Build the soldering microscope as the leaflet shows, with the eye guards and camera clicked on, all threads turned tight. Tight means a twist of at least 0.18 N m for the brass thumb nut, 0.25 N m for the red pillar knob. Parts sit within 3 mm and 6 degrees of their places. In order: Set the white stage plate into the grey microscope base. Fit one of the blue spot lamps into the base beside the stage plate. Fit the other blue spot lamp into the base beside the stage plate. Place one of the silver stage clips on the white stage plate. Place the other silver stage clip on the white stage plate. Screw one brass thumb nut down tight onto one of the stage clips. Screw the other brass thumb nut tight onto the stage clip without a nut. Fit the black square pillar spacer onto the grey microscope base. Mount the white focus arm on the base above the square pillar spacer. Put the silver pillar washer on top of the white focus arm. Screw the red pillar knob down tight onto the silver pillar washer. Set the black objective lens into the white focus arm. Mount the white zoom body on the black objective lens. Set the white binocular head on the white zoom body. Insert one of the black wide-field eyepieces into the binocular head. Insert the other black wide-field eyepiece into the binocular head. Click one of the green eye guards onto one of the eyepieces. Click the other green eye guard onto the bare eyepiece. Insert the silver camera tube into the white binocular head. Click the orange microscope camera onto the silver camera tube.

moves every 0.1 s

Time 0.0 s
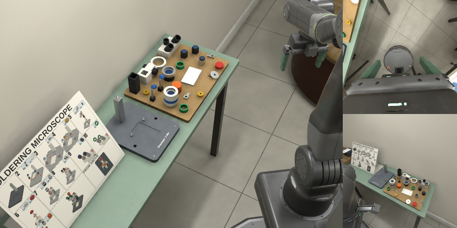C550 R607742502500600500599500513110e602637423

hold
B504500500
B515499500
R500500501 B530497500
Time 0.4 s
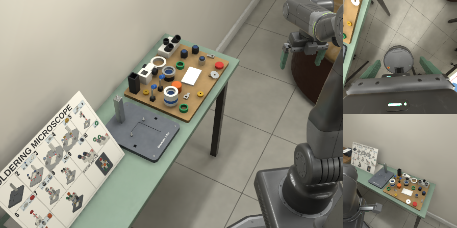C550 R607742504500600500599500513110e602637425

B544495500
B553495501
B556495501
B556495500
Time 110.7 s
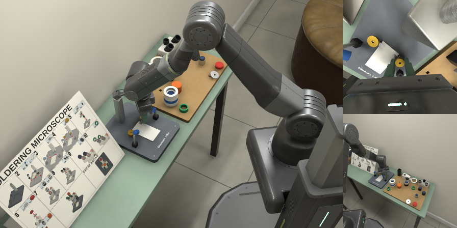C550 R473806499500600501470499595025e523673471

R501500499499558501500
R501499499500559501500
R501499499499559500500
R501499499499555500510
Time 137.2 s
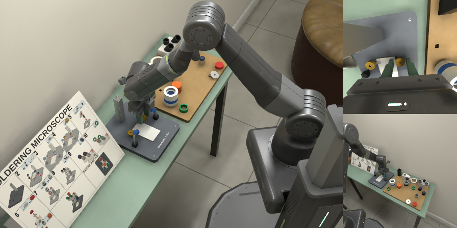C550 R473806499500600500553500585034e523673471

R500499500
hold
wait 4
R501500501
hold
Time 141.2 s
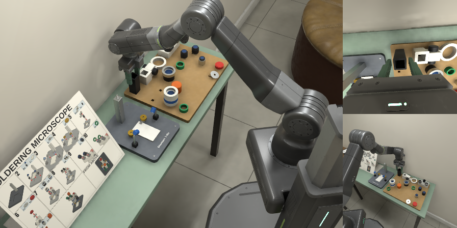C550 R462793539500600500547500588047e523682491

hold
hold
R501498500500500500479
hold
hold
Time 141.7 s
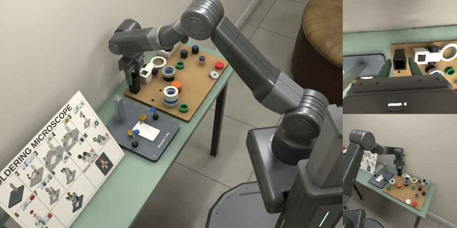C550 R462793539500600500547500588047e523682491

hold
hold
hold
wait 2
R501494499500500500490
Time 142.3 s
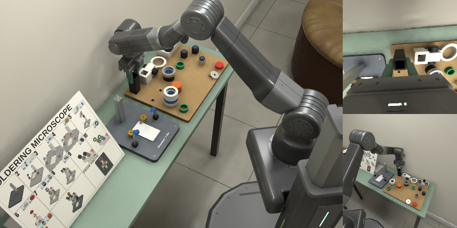C550 R462793539500600500547500588033e523682491

R501486499
R500473498
R500462496
R498456490
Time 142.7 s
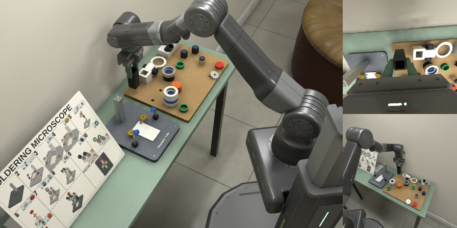C550 R462783538500600500547500588033e526677489

R496455483
R494459474
R492464467
R490470461500501500500
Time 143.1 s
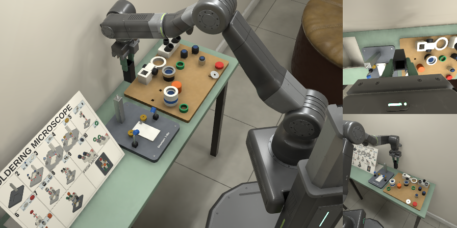C550 R459765528500600500547500588033e531669482

R489475457
R489477456
R489478457
R490482460500501500500
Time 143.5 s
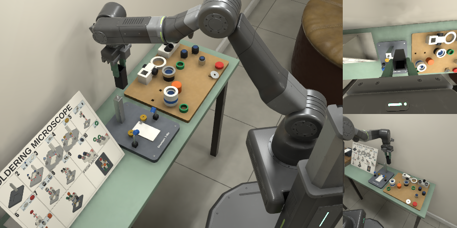C550 R454755509500600500548500588033e533664471

R492488465
R495498479
R498507492
R500507499
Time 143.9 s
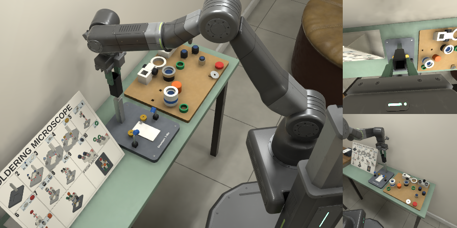C550 R451754499501600500549499587033e532663466

hold
R502499500
hold
hold
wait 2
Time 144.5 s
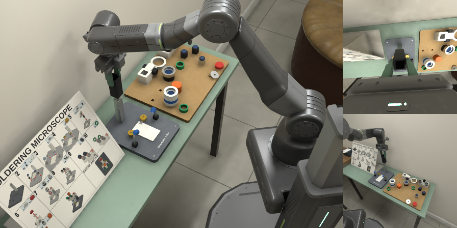C550 R451755499501600500549499587033e532663466

R501499501
hold
hold
hold
R502501499499501501500
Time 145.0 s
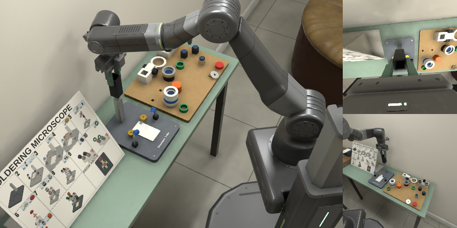C550 R451755499500600500549500587033e532663467

R502502499
R501503499
R501503500
R501504500
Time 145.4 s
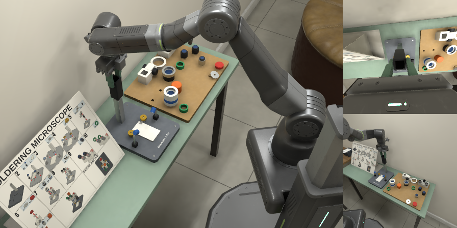C550 R452757499500600499549501587033e532663467

R501503500
hold
hold
hold
R501503500
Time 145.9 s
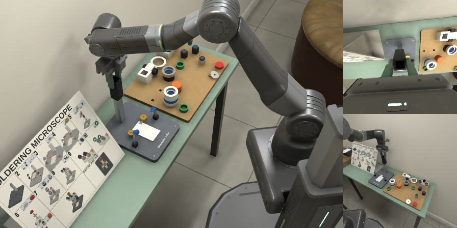C550 R452758499500600499549501587033e532664467

R501508500
R501516500
R501523500
R501530499
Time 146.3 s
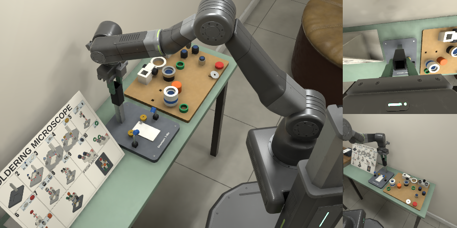C550 R452766499500600499549501587033e529666467

R501531500
R501531499
R501531499
R501531500
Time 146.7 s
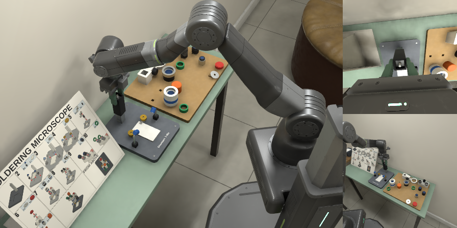C550 R452781499500600500549500587033e524671468

R501530500
R501525500
R501519499
R501512499
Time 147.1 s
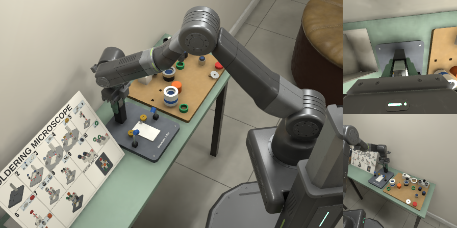C550 R452791499500600500549500587033e520676469

R501507499500500500510
R501503500500500500507
hold
hold
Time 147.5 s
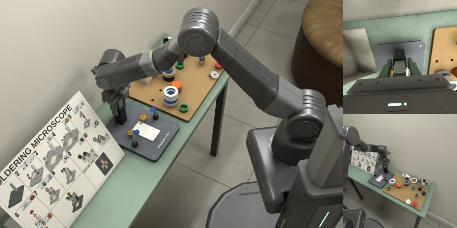C550 R452793499500600500549500587040e519677469

hold
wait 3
R501492499
R501483499
R501470500
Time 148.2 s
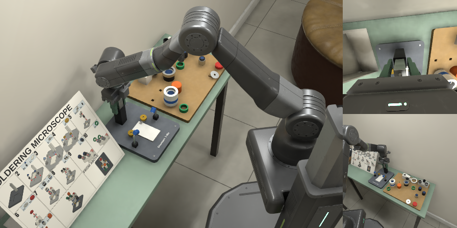C550 R452789499500600500549500587040e520676469

R501458502500499500518
R503451507500495500500
R507452514500489500500
R512471528500477500500
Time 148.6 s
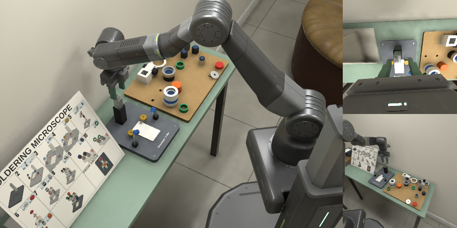C550 R453770502500600500542500591057e528667469

R516491541500466500500
R519505548500462500500
R520509548500461500500
R520510547501460500500
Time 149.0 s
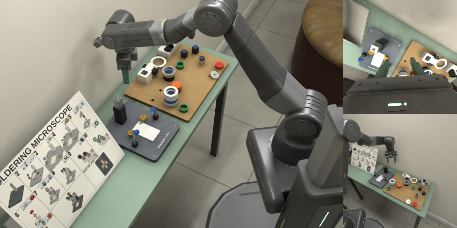C550 R460770522500600499488501599058e531668479

R519510547501460500500
R519510547501460500500
R519511546501461500500
R518518542501465501500
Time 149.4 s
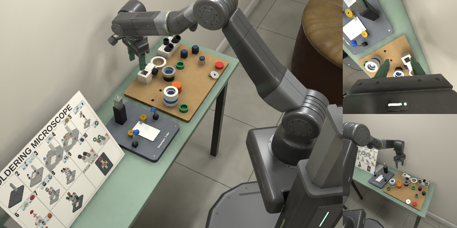C550 R468775543500600500434500575058e532672491

R515529536500470500500
R510537523500480500500
R505540511501489500500
R503531503
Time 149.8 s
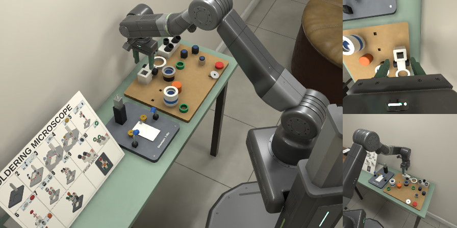C550 R472790554500600499413500550058e528681500

R502520500
R501508499
hold
hold
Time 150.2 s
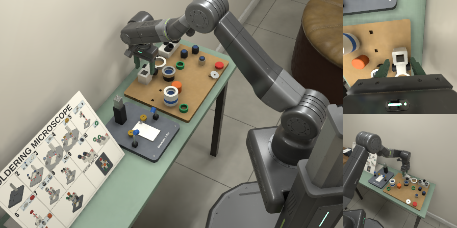C550 R473796554500600500413500550058e527684501

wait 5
R500499499
hold
hold
hold
R501504499
R501510499500499500500
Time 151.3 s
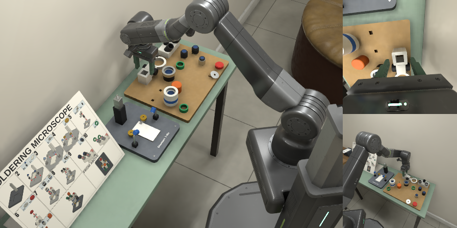C550 R473796554500600500413500550058e527684501

R501519499
R501524499
R501521499
R501513500
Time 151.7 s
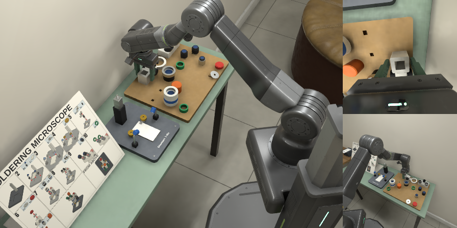C550 R473806554500600500413500549058e524689502

R501506499
hold
hold
R501498500500500500479
